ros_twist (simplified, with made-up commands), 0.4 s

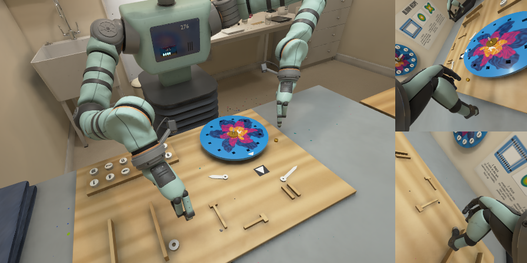R 661 -215 92, -1 1 -100, 98 19 0, 27, tips 13 12 90, 13 67 92, 6 37 62. L 490 191 69, 0 0 -100, -77 64 0, 48, tips 13 2 103, 12 -80 105, 5 -37 62. Base. Camera 915 -239 480, -74 25 -62, 40 91 -10

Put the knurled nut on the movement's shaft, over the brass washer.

right_twist: {linear: {x: 0.061, y: -0.077, z: -0.108}, angular: {x: 0.00, y: 0.00, z: -0.03}}
right_gripper: {position: 0.027}
right_thumb: {thumb_x: 0.000, thumb_y: 0.000, thumb_z: 0.000}
right_index: {index_x: 0.000, index_y: 0.000, index_z: 0.000}
right_middle: {middle_x: 0.000, middle_y: 0.000, middle_z: 0.000}
left_twist: {linear: {x: 0.000, y: 0.000, z: 0.000}, angular: {x: 0.00, y: 0.00, z: 0.00}}
left_gripper: {position: 0.048}
left_thumb: {thumb_x: 0.000, thumb_y: 0.000, thumb_z: 0.000}
left_index: {index_x: 0.000, index_y: 0.000, index_z: 0.000}
left_middle: {middle_x: 0.000, middle_y: 0.000, middle_z: 0.000}
cmd_vel: {linear: {x: 0.000, y: 0.000}, angular: {z: 0.000}}
